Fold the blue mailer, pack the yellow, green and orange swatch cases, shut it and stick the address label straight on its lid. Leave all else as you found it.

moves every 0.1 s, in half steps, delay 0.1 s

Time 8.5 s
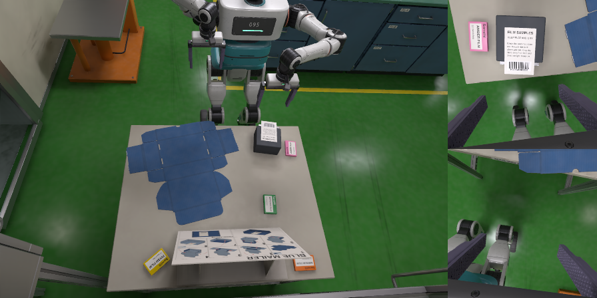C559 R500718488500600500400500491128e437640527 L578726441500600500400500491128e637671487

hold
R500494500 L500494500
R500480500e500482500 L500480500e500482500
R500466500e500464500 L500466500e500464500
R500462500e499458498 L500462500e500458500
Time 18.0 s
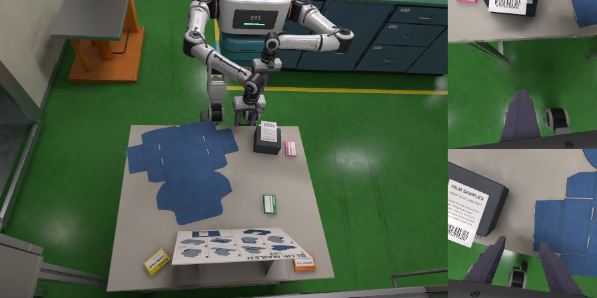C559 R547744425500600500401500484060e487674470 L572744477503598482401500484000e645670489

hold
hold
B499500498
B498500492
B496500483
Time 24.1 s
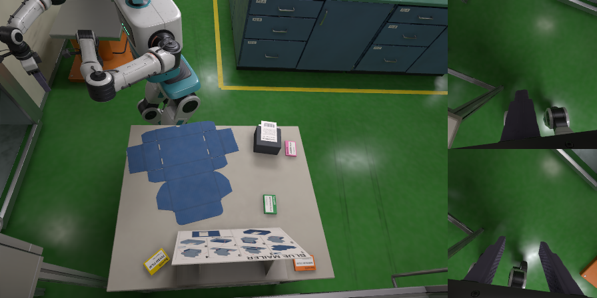C559 R314744466500600500444500583060e331674538 L372744465486598490444500583000e414670403

B498500526
R502500499 B497500534
L502500499 B496500541
R502500499 B496500548
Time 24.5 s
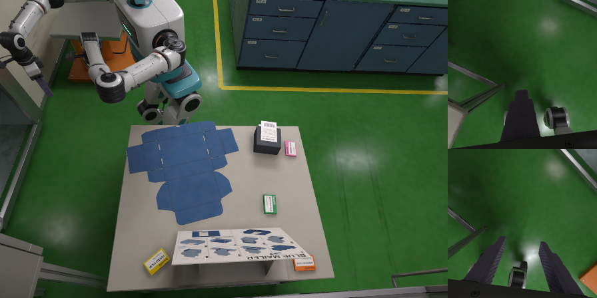C559 R319744457500600500438500579060e330674531 L377744460486598489438500579000e423670402

B495500555
B494500560
R502500499 B494499565
B494499570
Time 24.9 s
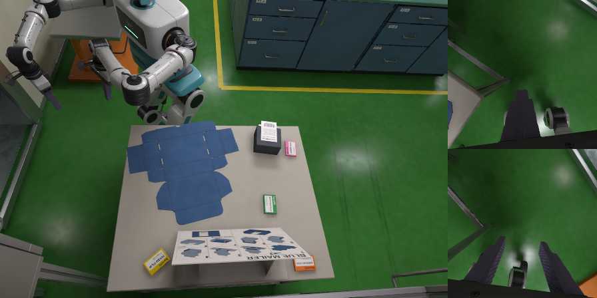C559 R334744438500600500426500567060e332674513 L390744451488598487426500567000e445670401

B493500574
L502500499 B493500576
B492499578
B492499580
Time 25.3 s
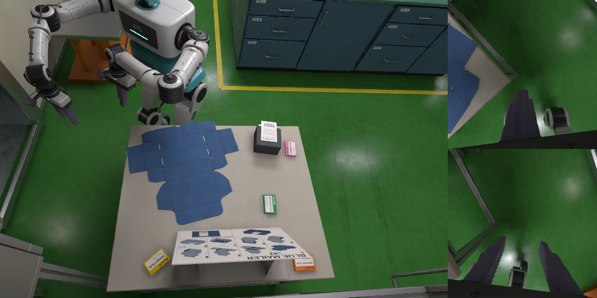C559 R362744414500600501411500546060e342674483 L413744441492598485411500546000e483670409

R500500500 B493500581
B493500580
B492499579
B492499577
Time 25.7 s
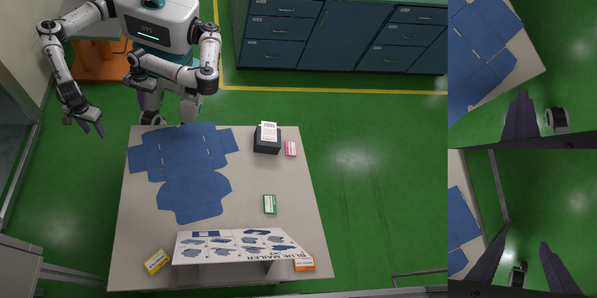C559 R389744400500600501403500525060e354674466 L433744438495598483403500526000e505670420

B493499574
B494500570
B494500566
B494500561
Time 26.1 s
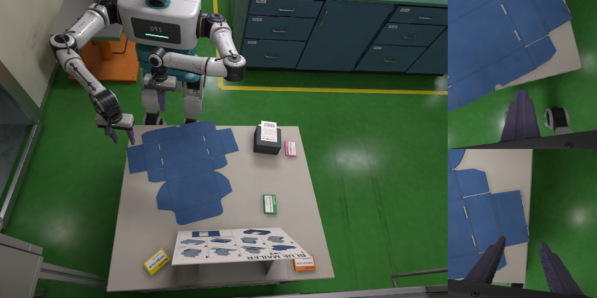C559 R421744393500600501400500502060e371674449 L455744440499598483400500503000e529670439

B495500556
B496500550
R499500498 L499500498 B496499543
B496499535
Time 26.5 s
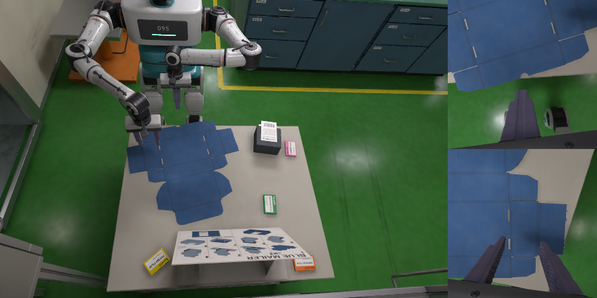C559 R448744392500600500401500483060e390674437 L473744445503598483401500483000e547670460

R497498500 B497500527
R497500500 B498500520
B499500512
L497500500
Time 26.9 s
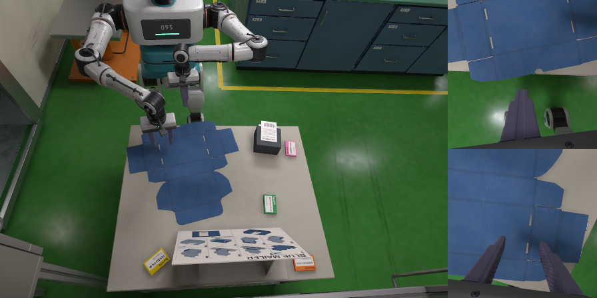C559 R459744394500600500403500475060e396674434 L479744448504598483403500476000e551670467

R497500500
hold
hold
R503506500 L501504502497500500500
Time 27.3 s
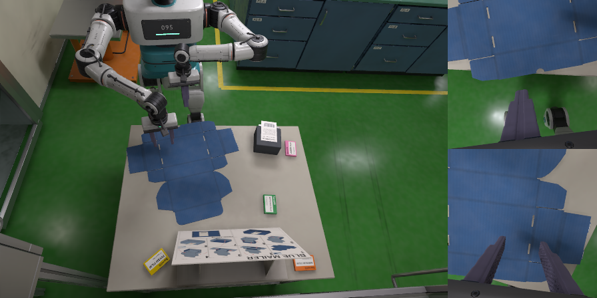C559 R458744394500600500403500475060e395674434 L479744448504598483403500475000e551670467

R511542501500498500500 L506530501481498495500
R520582502 L511556501464498490500
R524600502500496500500 L511564504457498488500
R521594501 L511564504457496488500
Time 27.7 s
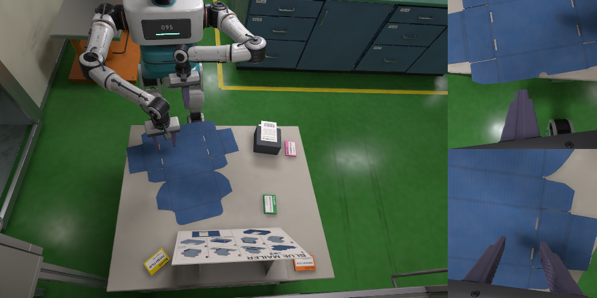C559 R461756394500600501403500474060e399682434 L481752448510593465403501474000e546674464

R514564502497498500500e515530503 L510564503457498488500
R506534501e504510502 L508558504460498491500
R500522500 L504534502473498495500
R499520498 L500510500
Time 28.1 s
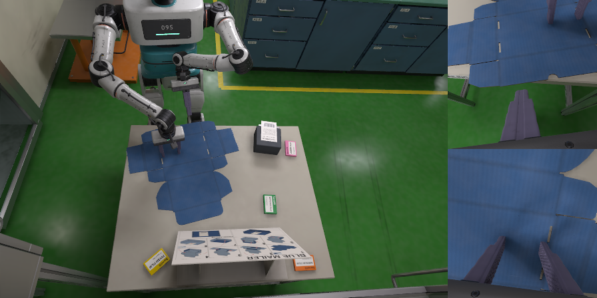C559 R464769394500600500404500472060e402687434 L483765450517578439404500472000e532685458

R499514498
hold
hold
hold
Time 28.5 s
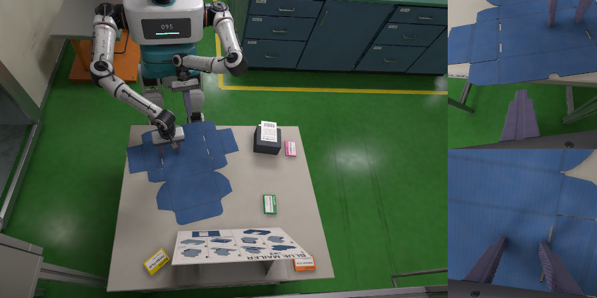C559 R464769394500600500404500472060e402687434 L483765450518576438404500472000e532685458

hold
L499500496
hold
hold
hold
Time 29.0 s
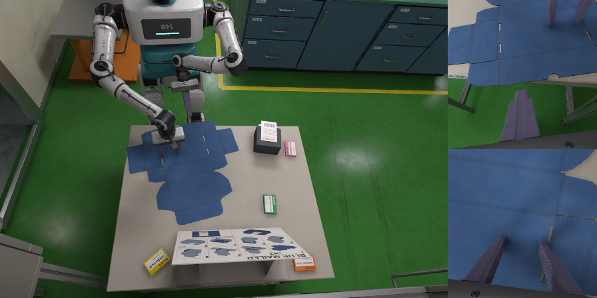C559 R464769394500600500404500472060e402687434 L482765449518576438404500472000e532685458

R499516498
R498518501
R494518515
R489518529
R491518530
hold
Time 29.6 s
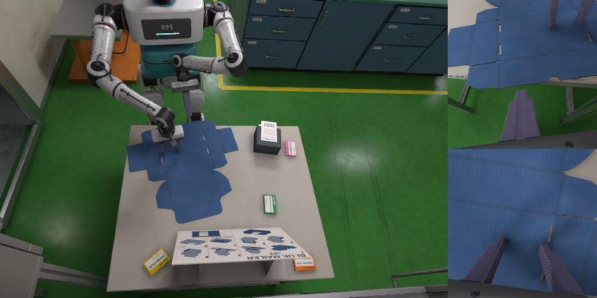C559 R463769397500600498404500473060e399687434 L482765449518576438404500472000e532685458

L502500499
hold
R496520508 L500504497
R496524508 L502516493
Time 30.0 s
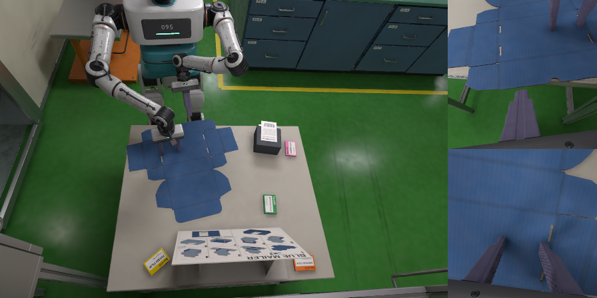C559 R463769397500600498404500473060e398687434 L483765449518577438404500472000e532685458

R496530508504502502500 L504530489500502500500
R496532508 L506536485
L506536482
R496532508503502500500 L507528477
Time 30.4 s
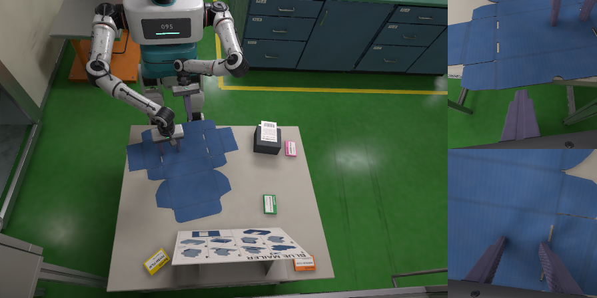C559 R463769397500600499404500473060e399687434 L484772447517576438404500473000e532687459

L509514473
L507486477
L505460483
L506450478
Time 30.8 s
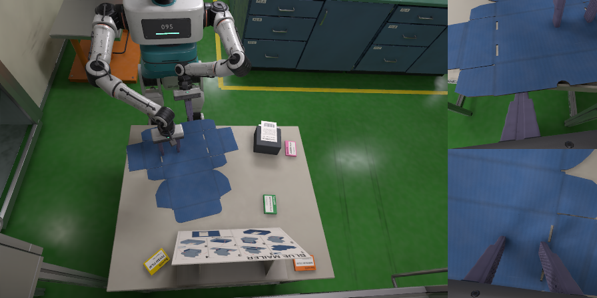C559 R463769397500600499404500473060e399687434 L485772443517577438404500473000e535686459

L508450471500500500500
L508454465504502505500
L507462464510502510500
L508470465517504515500
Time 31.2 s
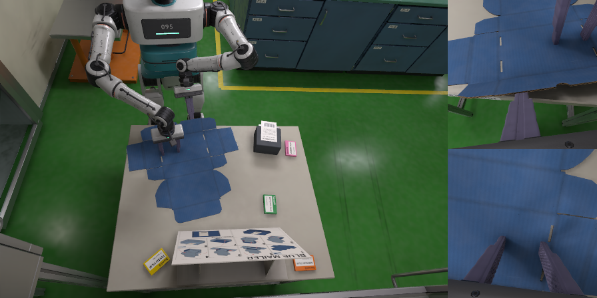C559 R463769397500600499404500473060e399687434 L487761437514580442403498474000e544675463

L508478465523504520500
L508484461524504521500
L507488457523506523500
L506496449516504518500
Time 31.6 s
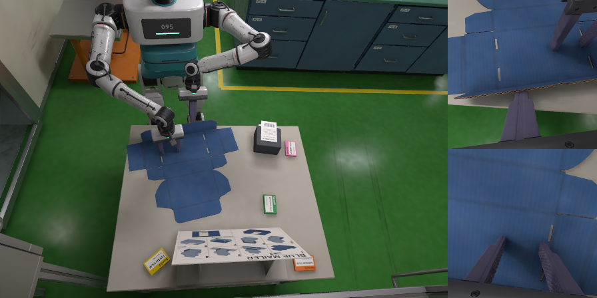C559 R463769397500600498404500473060e399687434 L488758432500590456404489476000e555670470

L508506445510502513500
L509520447
L510526451
L505520471500500500500
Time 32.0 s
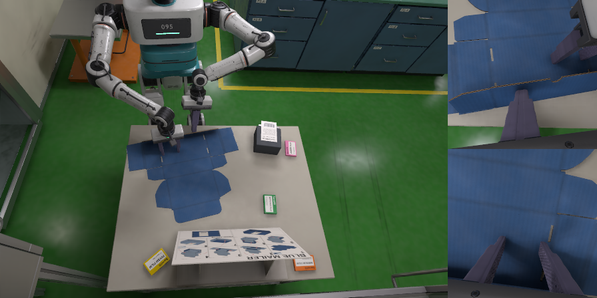C559 R463769397500600498404500473060e399687434 L490761421493593463404483477000e559672472

L502508486
hold
hold
hold
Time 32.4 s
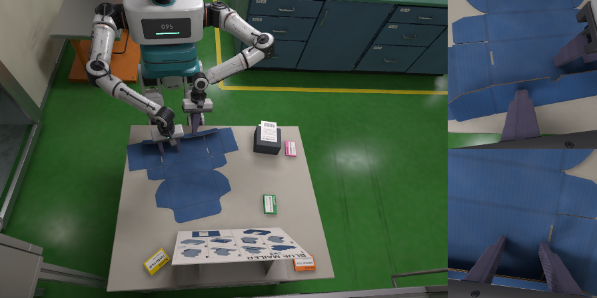C559 R463769397500600498404500473060e399687434 L490762420493593463404483476000e559672472

L499502496
L493488526
L490478561
L494494581502500499500
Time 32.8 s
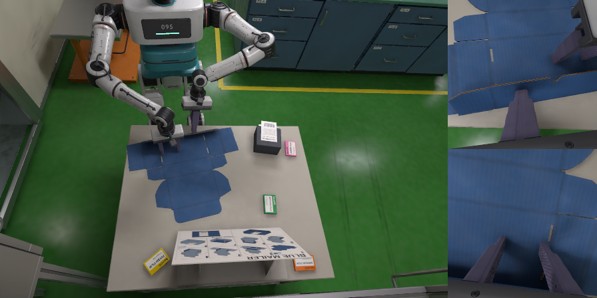C559 R463769397500600499404500473060e399687434 L489759424493592462404483477000e560672473

L509514577502500496500
L542520556501498489500
L574518533502496483500e525492526
L588516522502496480500
